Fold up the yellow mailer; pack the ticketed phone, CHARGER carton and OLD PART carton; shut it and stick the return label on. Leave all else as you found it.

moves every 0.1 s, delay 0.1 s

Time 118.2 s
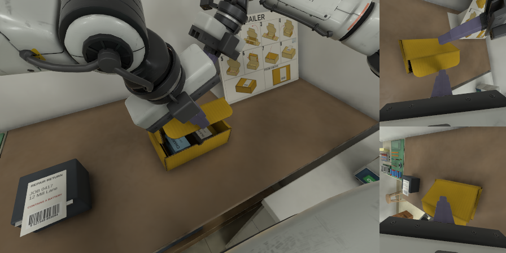C547 R496568339454584473573554542000e589529317 L509567316538583541579448532000e411513267

L500501502501500499500
hold
hold
hold
R506508493 L501513499
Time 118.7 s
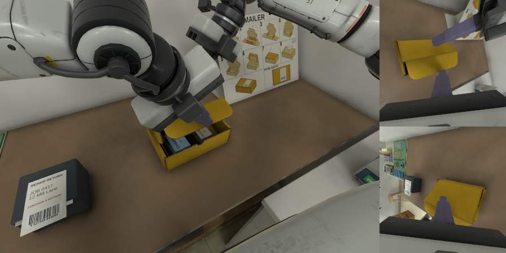C547 R496567338453584473573554542000e589529317 L509567317539582542578447532000e411514267

R510514487 L501526500
R508512489 L499528504
R504507494 L496524508
R502506496 L493519511
R502507495 L492515512
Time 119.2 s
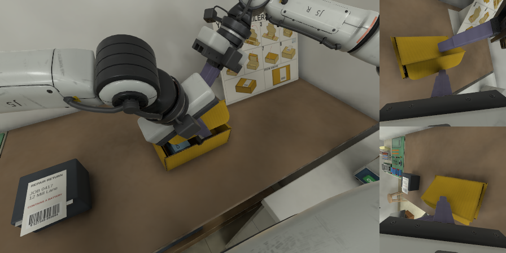C547 R499572334453584473573554542000e595531315 L508580319539582542578447532000e410521268

R503509495 L493511511
R503510494e505500497 L495508509
R504512494 L497506505
R504513494 L499505501e501498500
R504515494 L500504499
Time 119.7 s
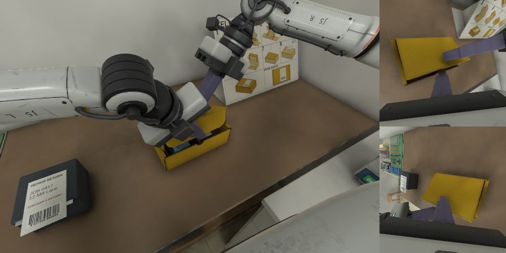C547 R501577331452584473573554541000e598532313 L507585322539582541578447532000e410523269

R503516495 L501503499
R503517495 L502504498
R503516496 L502503496
R502513497 L499498490
R502511498 L496493485
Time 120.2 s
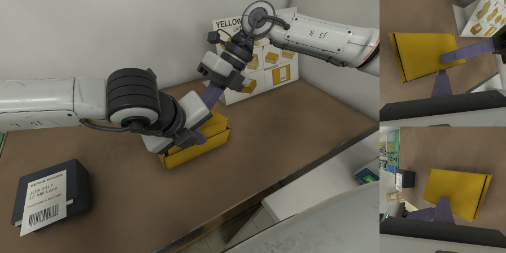C547 R502583329453584473573555541000e600534312 L507588320539582542578447532000e410524269

R501511499 L498495488
R501513499 L500498496
R501514500
R501514500
R500511501
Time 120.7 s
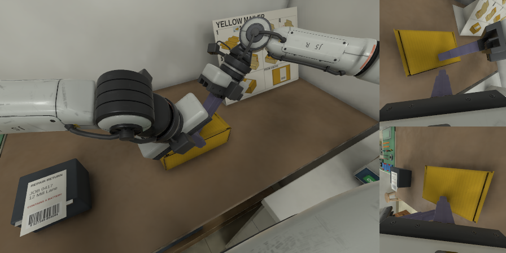C547 R502590328453584473573554541000e601537311 L506586316538582542578447532000e408522268

R500508501
R500505501
R500503501
R500494501
R500486501
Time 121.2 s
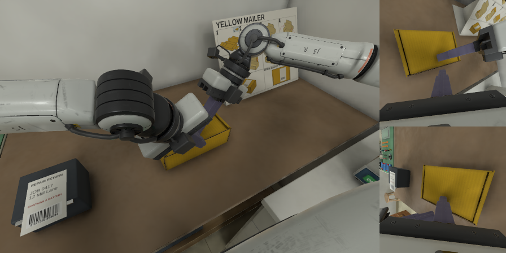C547 R502591328453584473573554541000e601537311 L507586316538582542578447532000e408522268

R500487500
R500494499
hold
hold
B499500501
B491500504
